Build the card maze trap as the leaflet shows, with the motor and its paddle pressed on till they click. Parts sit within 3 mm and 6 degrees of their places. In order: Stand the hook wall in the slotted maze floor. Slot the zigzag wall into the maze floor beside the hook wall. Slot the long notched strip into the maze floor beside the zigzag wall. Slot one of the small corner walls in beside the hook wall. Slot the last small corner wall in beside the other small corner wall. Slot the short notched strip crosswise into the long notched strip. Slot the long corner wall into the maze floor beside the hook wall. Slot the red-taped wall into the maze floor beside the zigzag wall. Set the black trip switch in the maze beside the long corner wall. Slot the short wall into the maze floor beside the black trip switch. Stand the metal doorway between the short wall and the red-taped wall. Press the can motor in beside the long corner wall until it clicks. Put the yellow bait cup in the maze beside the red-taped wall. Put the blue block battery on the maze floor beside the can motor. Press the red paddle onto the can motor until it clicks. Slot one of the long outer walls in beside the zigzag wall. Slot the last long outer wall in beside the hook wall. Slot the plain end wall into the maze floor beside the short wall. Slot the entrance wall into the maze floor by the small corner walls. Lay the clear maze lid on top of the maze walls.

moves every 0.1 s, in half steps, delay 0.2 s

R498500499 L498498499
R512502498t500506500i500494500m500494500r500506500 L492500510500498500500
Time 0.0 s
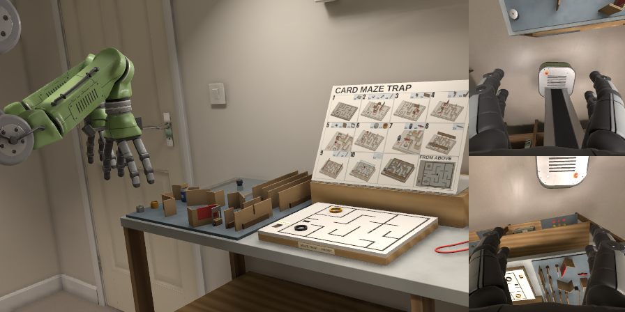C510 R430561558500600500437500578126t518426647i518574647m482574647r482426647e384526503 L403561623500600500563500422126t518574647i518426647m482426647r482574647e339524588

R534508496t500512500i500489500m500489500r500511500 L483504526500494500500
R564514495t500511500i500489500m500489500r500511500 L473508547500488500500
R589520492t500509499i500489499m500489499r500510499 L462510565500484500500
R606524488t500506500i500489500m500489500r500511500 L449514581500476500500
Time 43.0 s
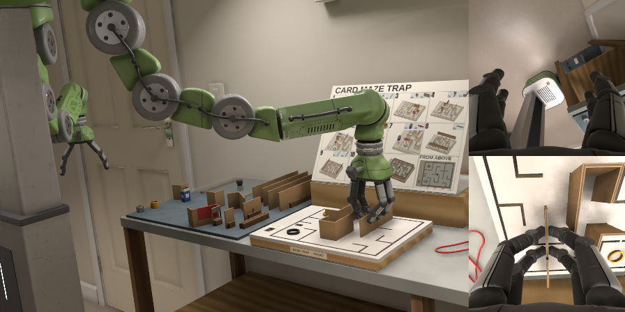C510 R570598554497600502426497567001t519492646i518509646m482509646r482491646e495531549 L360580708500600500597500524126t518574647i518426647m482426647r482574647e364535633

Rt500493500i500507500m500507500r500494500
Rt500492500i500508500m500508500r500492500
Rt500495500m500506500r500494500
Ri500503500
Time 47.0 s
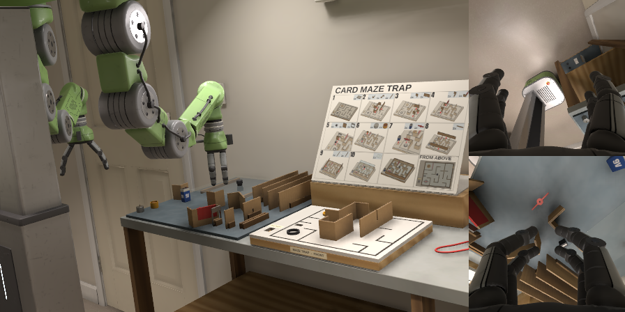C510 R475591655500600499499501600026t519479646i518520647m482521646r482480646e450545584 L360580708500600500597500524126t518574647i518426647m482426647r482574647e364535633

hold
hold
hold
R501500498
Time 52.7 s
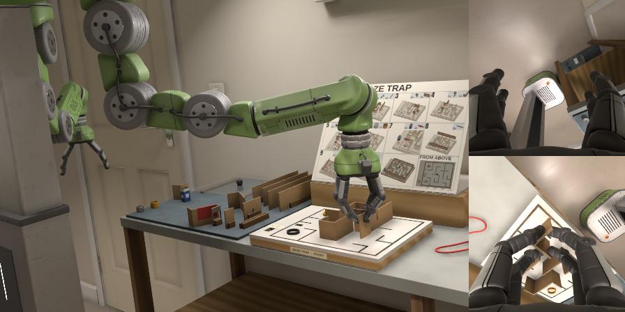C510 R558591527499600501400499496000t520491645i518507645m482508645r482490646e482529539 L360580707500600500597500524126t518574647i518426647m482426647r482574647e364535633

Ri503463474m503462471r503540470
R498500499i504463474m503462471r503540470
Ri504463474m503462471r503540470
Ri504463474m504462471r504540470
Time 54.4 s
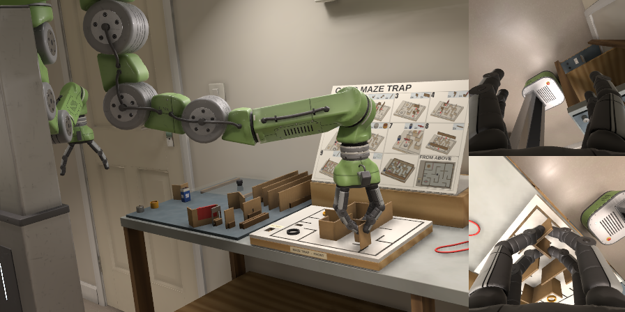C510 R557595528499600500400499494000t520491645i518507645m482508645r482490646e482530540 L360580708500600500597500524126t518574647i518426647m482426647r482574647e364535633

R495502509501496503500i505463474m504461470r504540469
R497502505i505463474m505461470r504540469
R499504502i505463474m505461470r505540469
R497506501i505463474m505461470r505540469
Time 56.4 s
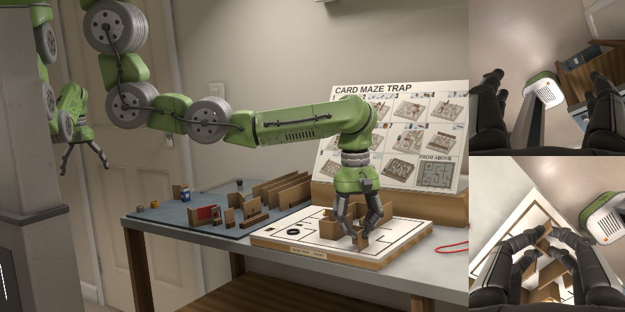C510 R557598529497600501400498492002t520490645i518508645m482509645r482490646e482531540 L360580708500600500597500524126t518574647i518426647m482426647r482574647e364535633

Rt499498500i500502500m500502500r500498500
Rt499495500i500506500m500506500r500495500
Rt498491501i500511500m500510500r500491500
Rt498489501i500512501m500511500r500491500
Rt499495501i500507501m500506500r500495500
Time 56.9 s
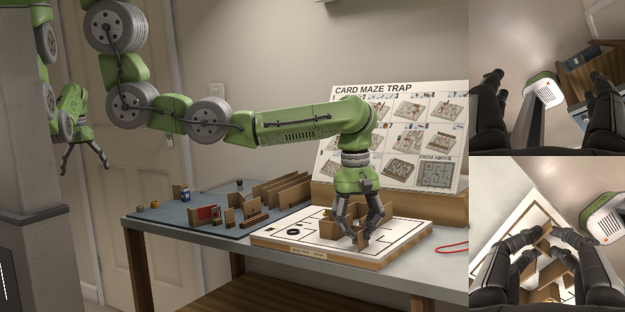C510 R557599529497600501400497492019t519482646i518516645m482517646r482482646e482531540 L360580708500600500597500524126t518574647i518426647m482426647r482574647e364535633

Rt500500501i500502501r500499501
hold
R498496499t500501500
R498476499m500499501
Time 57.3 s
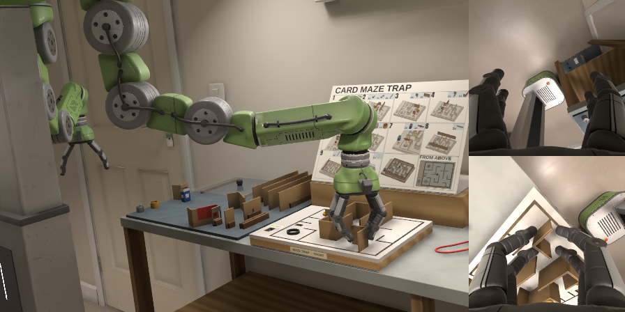C510 R557599529497600501400497492026t519479647i518521647m482521646r482479647e482531540 L360580708500600500597500524126t518574647i518426647m482426647r482574647e364535633

R495454504
R481446533500496500500
R462452566502492501500
R448470595502490501500
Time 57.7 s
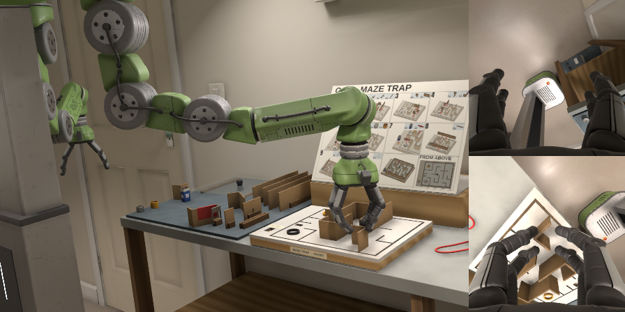C510 R555592532498600501400498491025t519479646i518521647m482521647r482479647e480529541 L360580707500600500597500524126t518574647i518426647m482426647r482574647e364535633

R439486610499490502500
R436496616499488502500
R438500617502486501500
R438502617502484501500
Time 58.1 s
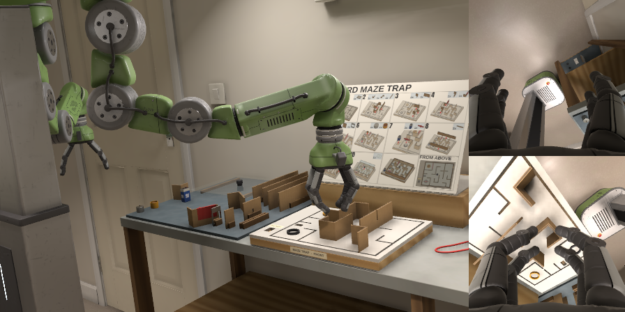C510 R542587557498600500402498482025t519479646i518521647m482520647r482479647e469531549 L360580708500600500597500524126t518574647i518426647m482426647r482574647e364535633

R436500616502482501500
R436500616502482501500
R438500617502482501500
R438500617502482501500
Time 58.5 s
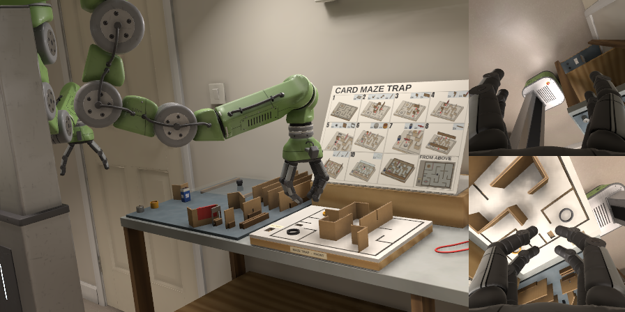C510 R531587578498600500404498471025t519479646i518521647m482520647r482479647e459533554 L360580708500600500597500524126t518574647i518426647m482426647r482574647e364535633

R435500617502480501500
R434500615502480501500
R431500613502480501500
R427500611502478501500
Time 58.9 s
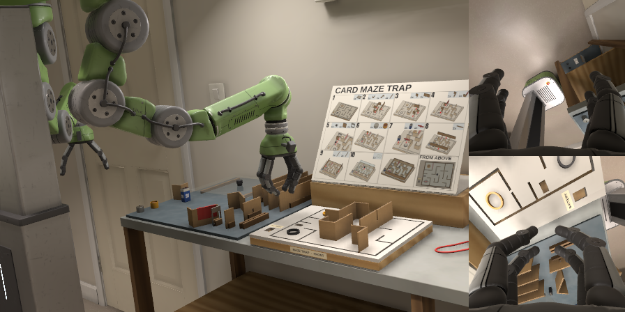C510 R518587602498600499409498458025t519479646i518521647m482520647r482479647e456534560 L360580708500600500597500524126t518574647i518426647m482426647r482574647e364535633

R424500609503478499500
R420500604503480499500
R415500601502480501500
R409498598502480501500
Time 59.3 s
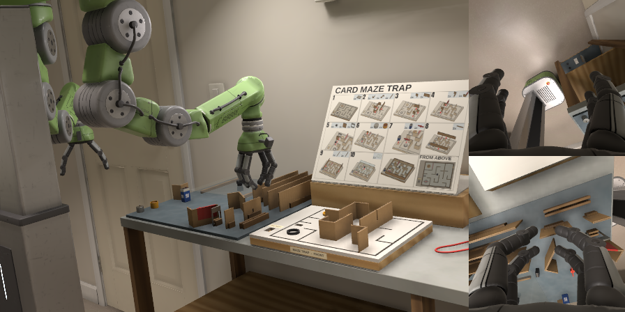C510 R500587628499600499417499444025t519479646i518521647m482520647r482479647e454535567 L360580708500600500597500524126t518574647i518426647m482426647r482574647e364535633

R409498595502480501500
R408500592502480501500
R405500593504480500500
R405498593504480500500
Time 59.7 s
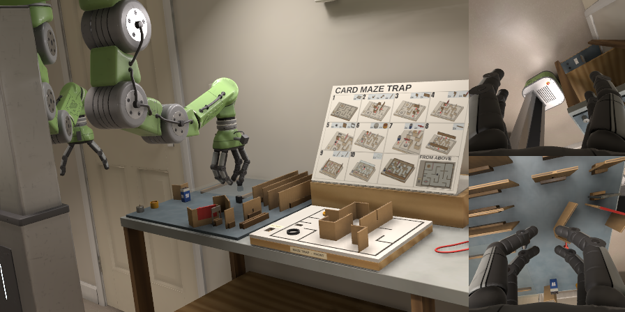C510 R484587646499600498425498434025t519479646i518521647m482520647r482479647e452534577 L360580708500600500597500524126t518574647i518426647m482426647r482574647e364535633

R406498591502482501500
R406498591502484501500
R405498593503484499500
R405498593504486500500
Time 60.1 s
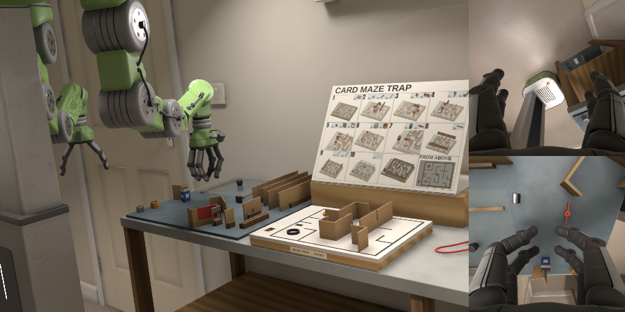C510 R464587665500600498435499424025t519479646i518521647m482520647r482479647e448532591 L360580708500600500597500524126t518574647i518426647m482426647r482574647e364535633

R406500591503486502500e468452581 Le499502502
R412506585503488502500 Le500494500
R421514577504490500500
R444526553504494500500
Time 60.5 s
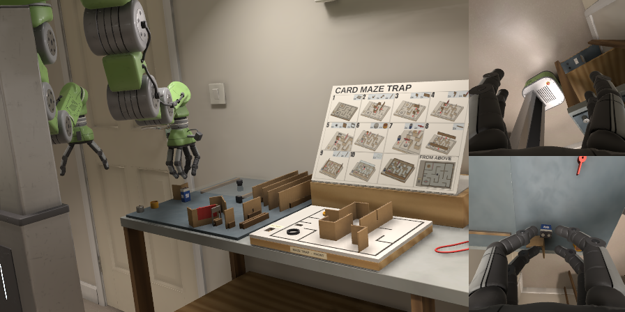C510 R445588685500600499442499418025t519479646i518521647m482520647r482479647e441523608 L360580708500600500597500523126t518574647i518426647m482426647r482574647e364535633

R470532529503496502500
R489526507
hold
R499500497503500499500
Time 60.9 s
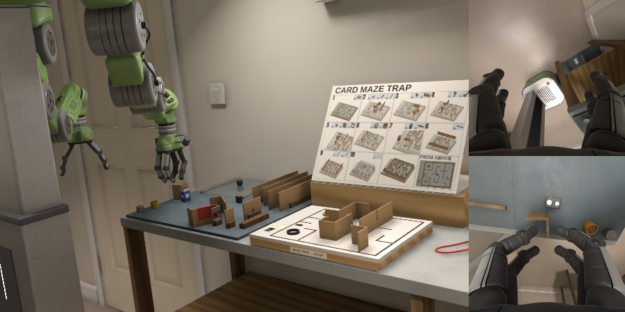C510 R437594693499600499445499416025t519479646i518521647m482520647r482479647e438519616 L360580708500600500597500524126t518574647i518426647m482426647r482574647e364535632

hold
hold
hold
hold
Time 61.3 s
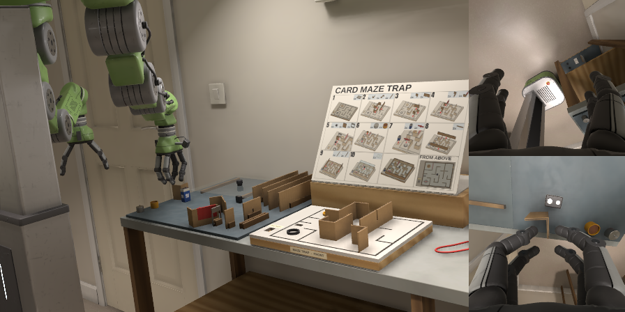C510 R437594692500600500445500416025t519479646i518521647m482520647r482479647e437519616 L360580708500600500597500524126t518574647i518426647m482426647r482574647e364535632

hold
R503498495
hold
hold
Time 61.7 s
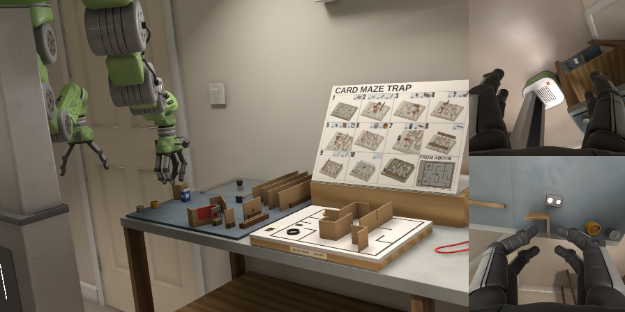C510 R437594693500600500445500416025t519479646i518521647m482520647r482479647e438519616 L360580708500600500597500524126t518574647i518426647m482426647r482574647e364535632

hold
R499512495i500499500m500498499r500502499
R495526493t500506498i500491497m500490497r500510497
R495528493t500502500i500498500m500498500r500502500
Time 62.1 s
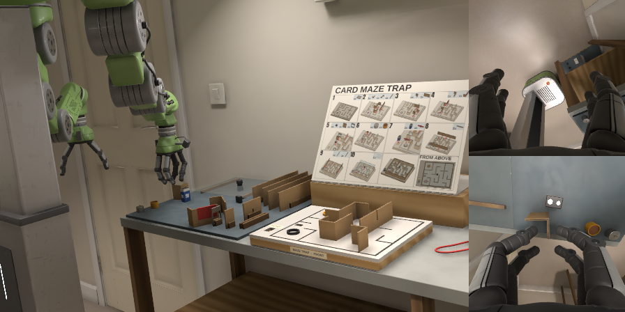C510 R437595692500600500445500416025t519479646i518520647m482520647r482480647e438520616 L360580708500600500597500524126t518574647i518426647m482426647r482574647e364535632

R498520496t500505499i500493498m500493498r500507498
R499510497t500511496i500485494m500485494r500515494
R500502496t500499501i500502501m500503501r500498501
hold
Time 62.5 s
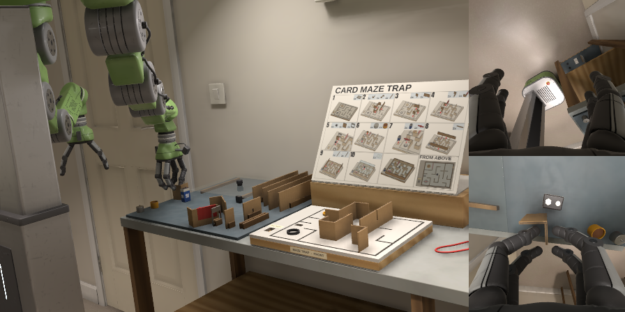C510 R437600692500600500445500416010t519486645i518512644m482511644r482489644e437521616 L360580708500600500597500524126t518574647i518426647m482426647r482574647e364535632

hold
Rt500501501i500500501m500500501r500500501
Rt500505500i500496500m500496500r500504500
Rm500495500r500505500
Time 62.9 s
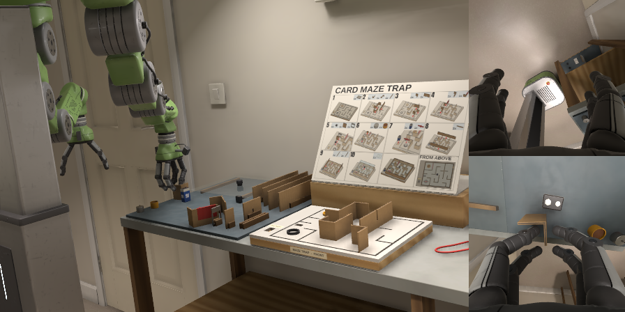C510 R437600692500600500445500416016t519483647i518516646m482516647r482485647e437521616 L360580708500600500597500524126t518574647i518426647m482426647r482574647e364535632

Rt500505500i500496500m500495500r500505500
Rt500505500i500496500m500495500r500505500
Rt500505500i500496500m500495500r500505500
Rt500505500i500496500m500495500r500505500
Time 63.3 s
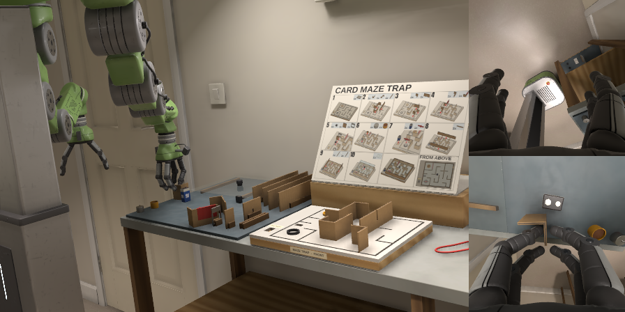C510 R437600692500600500445500416005t519490647i518511646m482510647r482490647e437521616 L360580708500600500597500524126t518574647i518426647m482426647r482574647e364535632

Rt500505500i500496500m500495500r500505500
Rt500505498i500492497m500493497r500507497
Rt500516490i500475486m500477486r500523486
Rt500526482i500462473m500464473r500536473
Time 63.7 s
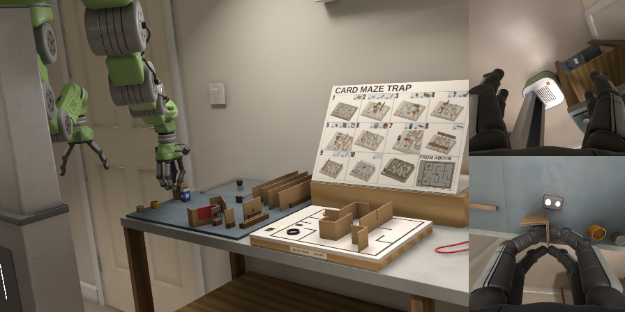C510 R437600692500600500445500416001t519493647i518510647m482507647r482494647e437521616 L360580708500600500597500524126t518574647i518426647m482426647r482574647e364535632

Rt500529480i500460469m500461469r500539469
Ri500460470
hold
hold
R501482498
